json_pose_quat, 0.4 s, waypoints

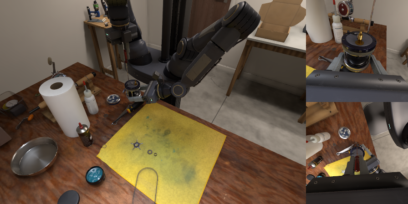R 403 59 248, 0 2 -100, -96 29 1, 11. L 412 99 73, 30 -89 -34, -95 -32 0, 69. Base. Camera 863 514 594, -60 -41 -69, -56 83 0
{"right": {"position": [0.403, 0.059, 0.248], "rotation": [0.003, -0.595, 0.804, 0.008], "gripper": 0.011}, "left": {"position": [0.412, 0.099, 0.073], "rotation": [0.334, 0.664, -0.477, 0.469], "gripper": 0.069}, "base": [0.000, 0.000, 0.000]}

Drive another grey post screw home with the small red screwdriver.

{"right": {"position": [0.406, 0.061, 0.247], "rotation": [0.007, -0.902, 0.432, 0.005], "gripper": 0.000}, "left": {"rotation": [0.334, 0.664, -0.477, 0.470], "gripper": 0.059}}
